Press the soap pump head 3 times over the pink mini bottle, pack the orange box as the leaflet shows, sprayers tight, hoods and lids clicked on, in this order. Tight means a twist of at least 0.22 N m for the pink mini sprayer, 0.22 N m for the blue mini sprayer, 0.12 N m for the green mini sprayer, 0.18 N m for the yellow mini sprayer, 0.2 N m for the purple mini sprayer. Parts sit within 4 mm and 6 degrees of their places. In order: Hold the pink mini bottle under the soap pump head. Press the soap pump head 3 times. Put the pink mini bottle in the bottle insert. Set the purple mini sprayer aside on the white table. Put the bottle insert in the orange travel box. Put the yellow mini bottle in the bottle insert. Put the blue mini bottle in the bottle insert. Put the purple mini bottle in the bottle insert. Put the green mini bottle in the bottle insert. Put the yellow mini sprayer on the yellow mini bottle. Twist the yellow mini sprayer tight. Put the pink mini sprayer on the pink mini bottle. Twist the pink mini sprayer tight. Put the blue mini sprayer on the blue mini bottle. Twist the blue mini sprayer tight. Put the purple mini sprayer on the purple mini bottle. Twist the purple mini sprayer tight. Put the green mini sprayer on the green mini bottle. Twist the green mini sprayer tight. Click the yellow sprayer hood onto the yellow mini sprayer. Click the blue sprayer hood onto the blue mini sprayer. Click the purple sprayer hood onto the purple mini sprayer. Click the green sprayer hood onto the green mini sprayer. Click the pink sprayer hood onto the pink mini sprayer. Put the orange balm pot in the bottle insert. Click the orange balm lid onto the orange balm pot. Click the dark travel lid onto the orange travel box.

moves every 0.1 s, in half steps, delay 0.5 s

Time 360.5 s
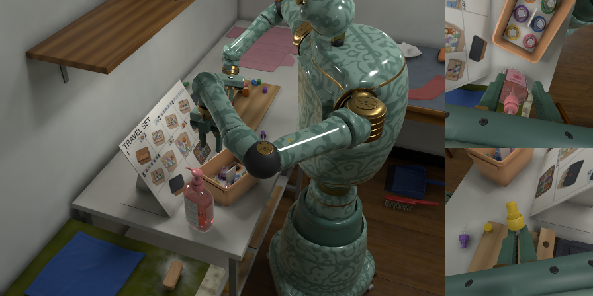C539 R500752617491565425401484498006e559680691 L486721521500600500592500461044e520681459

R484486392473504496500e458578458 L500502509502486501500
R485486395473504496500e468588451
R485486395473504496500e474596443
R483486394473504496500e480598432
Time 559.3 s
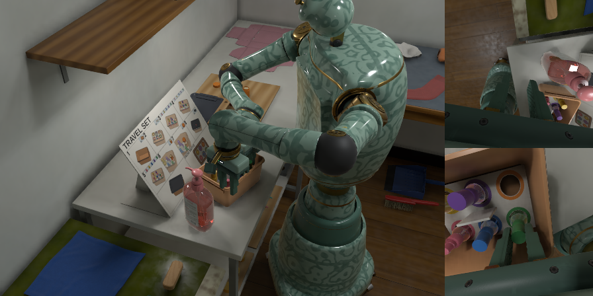C539 R518765548501600500566500576020e504715619 L498721474500600500428500569029e554652429

hold
hold
hold
R502504501
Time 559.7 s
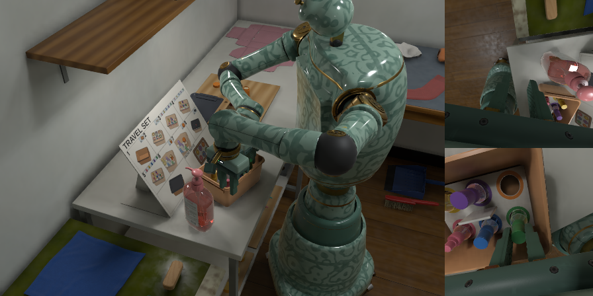C539 R518763548501600500566500575020e503713619 L498720474500600500428500569029e554652429

R502508501
R500508500
R500506500
R500506500
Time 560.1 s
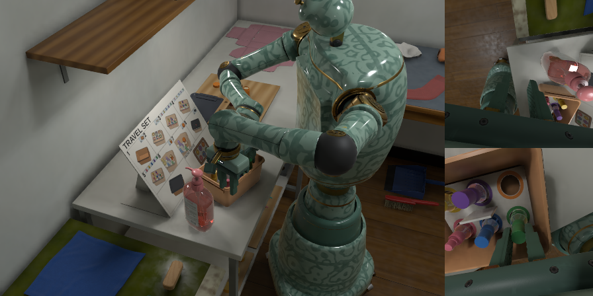C539 R518763548501600500566500575020e503713619 L498720474500600500428500569029e554652429

hold
R502500501500500500515
R502500501500500500509
hold
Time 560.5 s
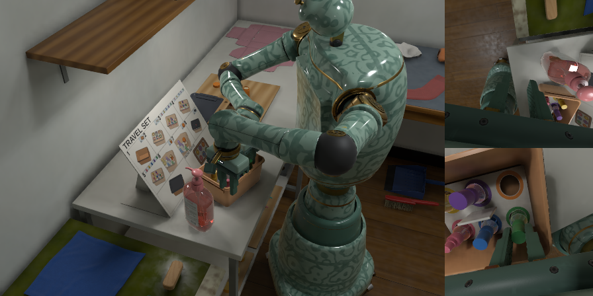C539 R518764548501600500566500575020e504714619 L498720474500600500428500569029e554652429

hold
R500498500
R500490500
R500478500
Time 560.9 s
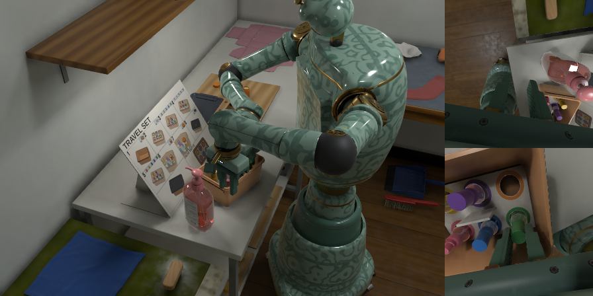C539 R518765548501600500566500576035e504715619 L498720474500600500428500569029e554652429

R500458500
R500442504e481460498
R496438513501500503500
R489444528504498506500
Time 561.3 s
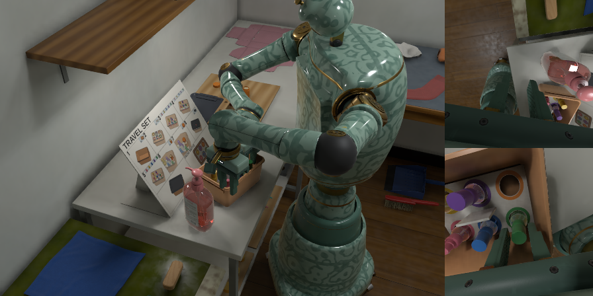C539 R518765548501600500566500576029e504715619 L498720474500600500428500569029e554652429

R478462549505496512500
R469484569506496514500
R461500585509494518500e509490573
R456510594510492520500e521502581
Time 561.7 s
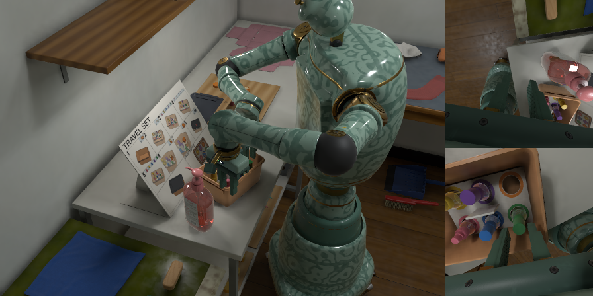C539 R518757548501600499566500575029e501709619 L498721474500600500428500569029e554652429

R455514598511492523500e527502586
R455512598511494523500e533502587
R455512598512494521500e542508587
R454514600514494522500
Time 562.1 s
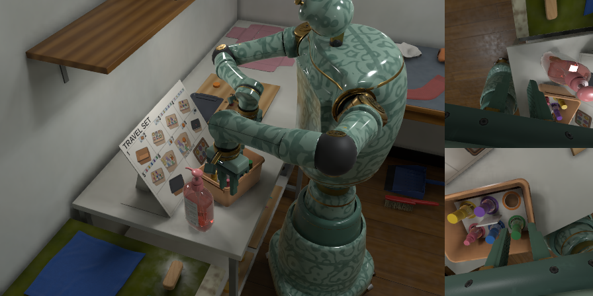C539 R513748558493600502564503577029e498699627 L498721474500600500428500569029e554652429

R454514600513494524500
R454512600513494524500
R455510598514494522500
R456512599514494522500
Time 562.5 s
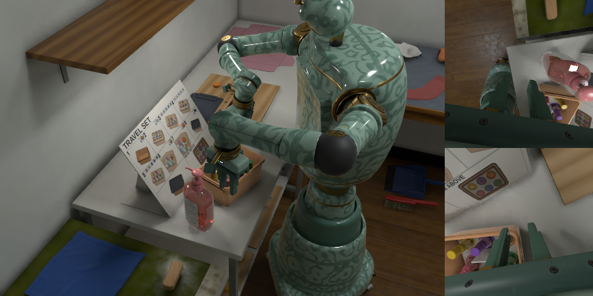C539 R503750579477597509559507581029e504700646 L498721474500600500428500569029e554652429

R456512599514494522500
R456510599514494522500
R470510594514494522500
R488514590512494521500
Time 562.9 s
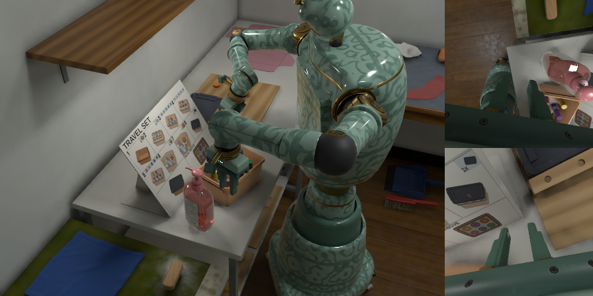C539 R493753601461591516554509584029e517701665 L498720474500600500428500569029e554652429

R515516583514494522500
R540518577514494522500
R558520573514496522500
R569520569515496520500
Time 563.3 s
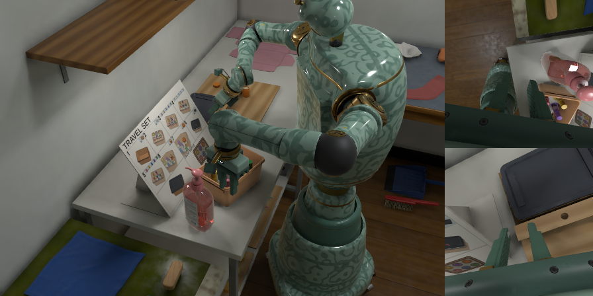C539 R484755622446581522549508587029e532698679 L498720474500600500428500569029e554652429

R574520567515496520500
R573520565515496520500
R569522560515498520500
R562526555512498517500
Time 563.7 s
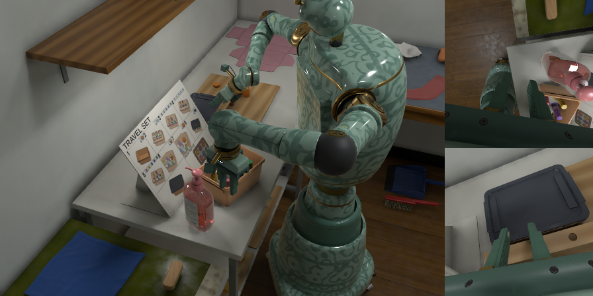C539 R486759640433569527543506590029e547692687 L498720474500600500428500569029e554652429

R548532543509498513500
R533532529507498508500
R517528515505500504500
R506520505
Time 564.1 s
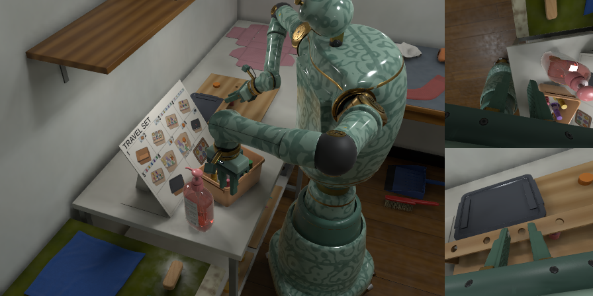C539 R504764657422553532540503592029e559686691 L498720474500600500428500569029e554652429

R502510501
hold
R500500500
hold
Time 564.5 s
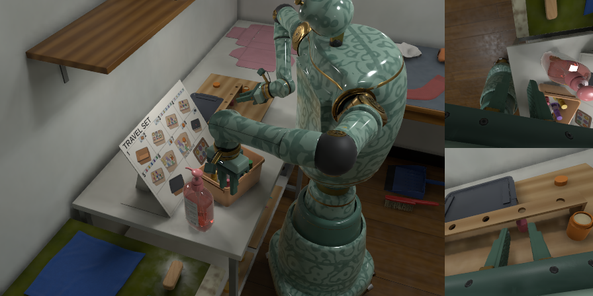C539 R513770664417545533538500593029e560689691 L498720474500600500428500569029e554652429

hold
hold
R495500502
R488502503
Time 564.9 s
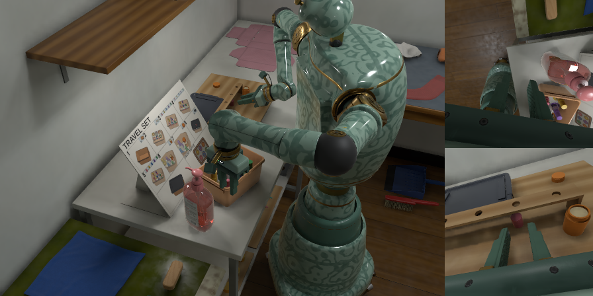C539 R514773665417544534538500593029e559691691 L498720474500600500428500569029e554652429

R479506506
R474510507
R471514510
R471514510500500500497
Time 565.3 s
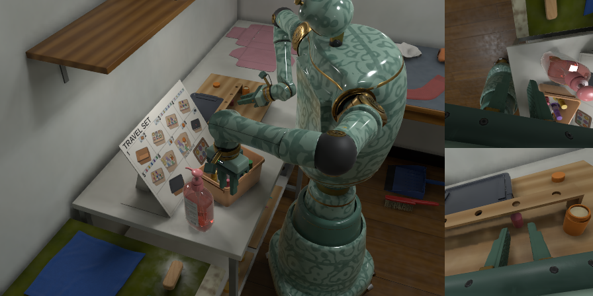C539 R514773665417544534538500592029e559691691 L498720474500600500428500569029e554652429

R473512509
R480510508
R488506505
R495502502
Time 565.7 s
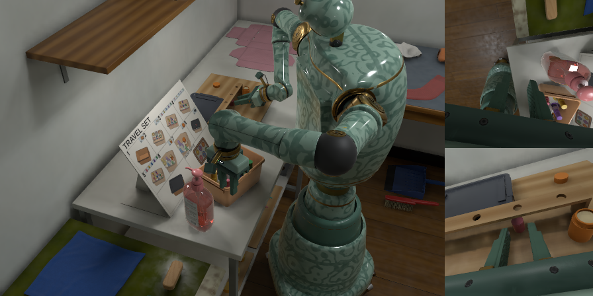C539 R510774666417544534538500592029e558692690 L498720474500600500428500569029e554652429

R497500501
hold
hold
R501500498500500500474
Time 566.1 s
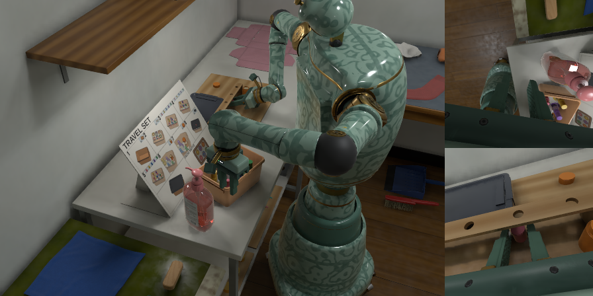C539 R504777668417544534538500592026e557693690 L498720474500600500428500569029e554652429

hold
hold
R502498501
hold
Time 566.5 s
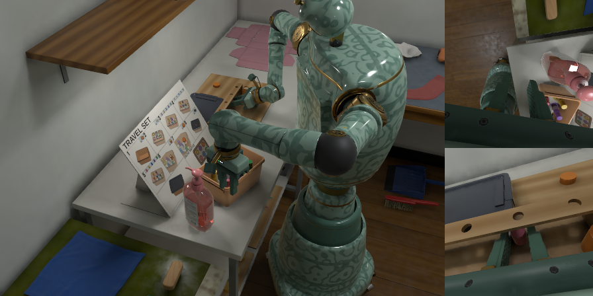C539 R503778669417544534538500592026e557693690 L498720474500600500428500569029e554652429

hold
R500500500
hold
hold
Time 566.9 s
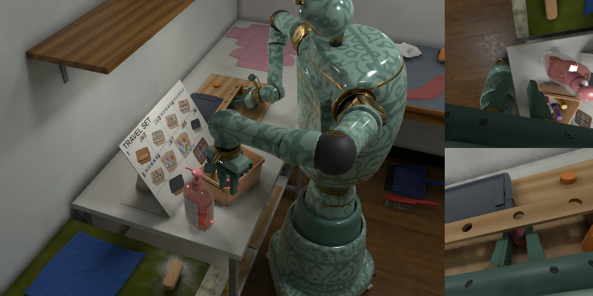C539 R503778669417544534538500592020e556694690 L498720474500600500428500569029e554652429

R503496499
R504494495
R512494490
R519496483
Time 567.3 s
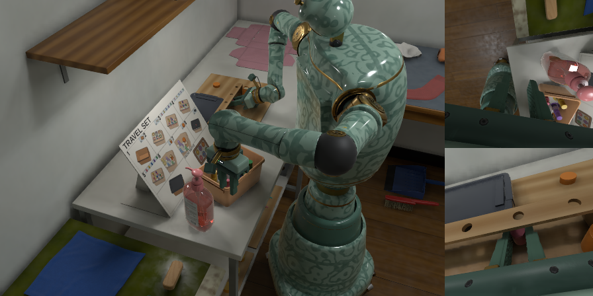C539 R503778669417544534538500592020e557693690 L498720474500600500428500569029e554652429

R524500478
R522500477
R518500482
R515498487
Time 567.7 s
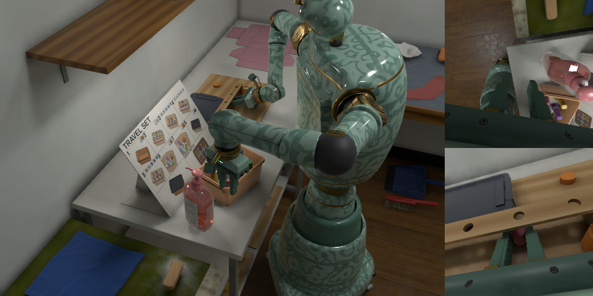C539 R503777668417544534538500592020e557693690 L498720474500600500428500569029e554652429

R510492494
R507484495
R516478486
R527476477
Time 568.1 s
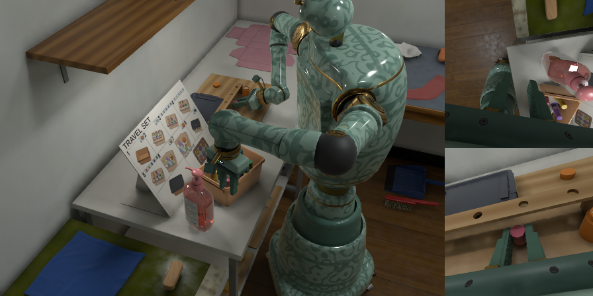C539 R508777664417544534538500592020e557695689 L498720474500600500428500569029e554652429

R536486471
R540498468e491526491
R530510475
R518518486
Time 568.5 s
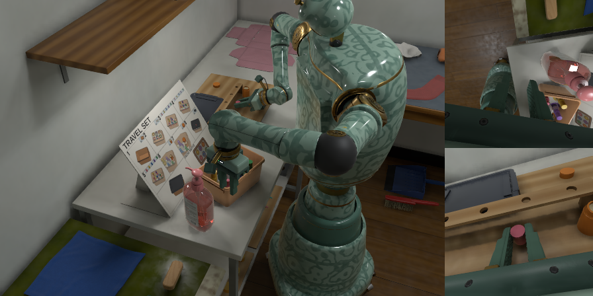C539 R510775662417544534538500592020e557695689 L498720474500600500428500569029e554652429

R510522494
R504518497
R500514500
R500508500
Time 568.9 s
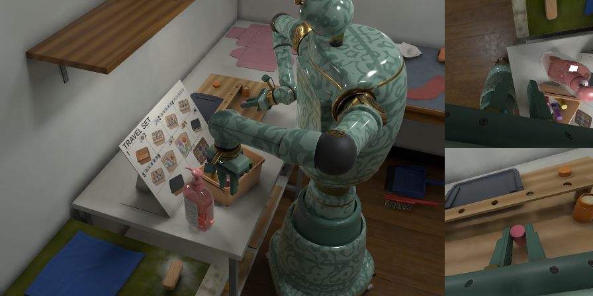C539 R517772656417544534538500592021e557697689 L498720474500600500428500569029e554652429

R500504500
hold
hold
hold
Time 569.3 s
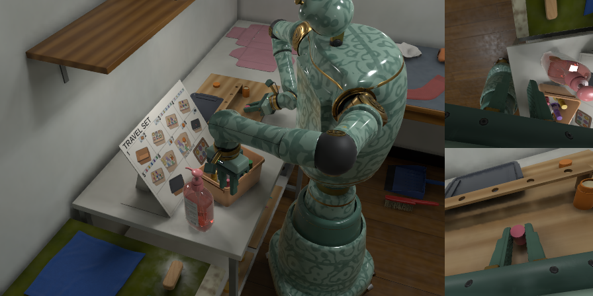C539 R520777654417543534538500592020e556703687 L498720474500600500428500569029e554652429

R502498501500500500515
R502500501500500500506
hold
hold
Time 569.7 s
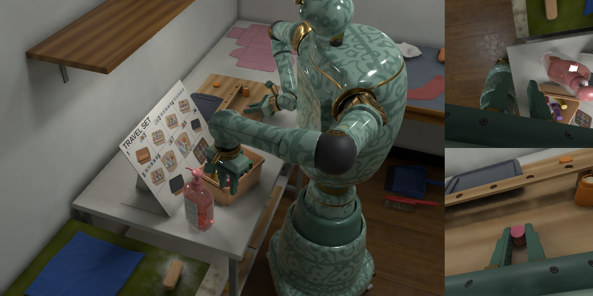C539 R520778654417544534538500592020e556703687 L498720474500600500428500569029e554652429

hold
hold
R504496497
R509494495
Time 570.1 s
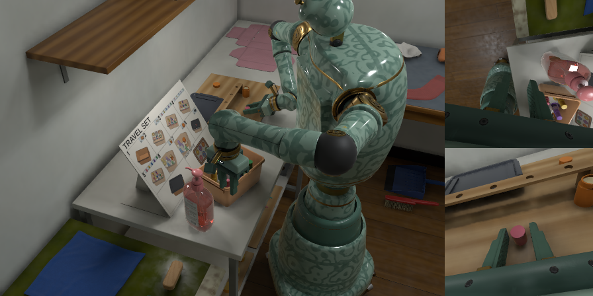C539 R520778654417544534538500592035e556703687 L498720474500600500428500569029e554652429

R516490494
R527482491
R529472492501500498500
R521464497499500497500
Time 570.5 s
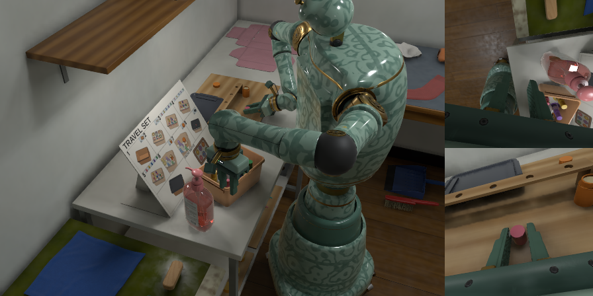C539 R520778654417544534538500592026e556703687 L498720474500600500428500569029e554652429

R505462513495500491503
R485466535494500484500
R466474552491500478500
R455482565487500472500
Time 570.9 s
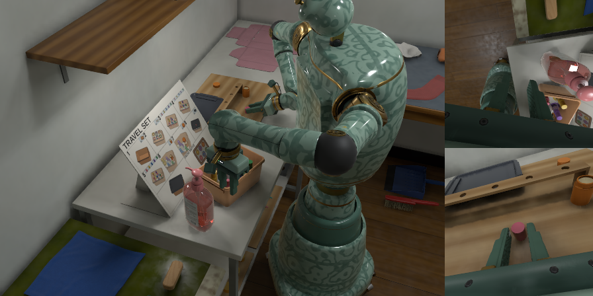C539 R523775652417544534538500592026e557703687 L498720474500600500428500569029e554652429

R452488572486498469500
R450490576487498467500
R450490576485498466503
R451488574484500465500
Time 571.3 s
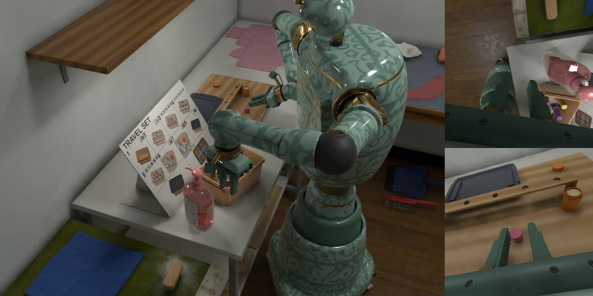C539 R524768656420551533538499592029e560691691 L498720474500600500428500569029e554652429

R458486559485500466500
R473486533484498468500
R493484496484498468500
R515482460487500467500e451448474
